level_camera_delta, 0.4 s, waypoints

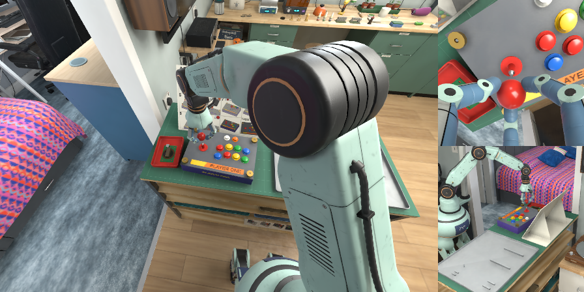R -70 529 408, 0 100 0, 33 0 -94, 28, tips 0 -21 146, 19 11 146, -20 11 146. Base. Camera 673, 0 83 56, 100 0 0

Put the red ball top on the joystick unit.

R501503500500500500485t500508497i491493496m511493495
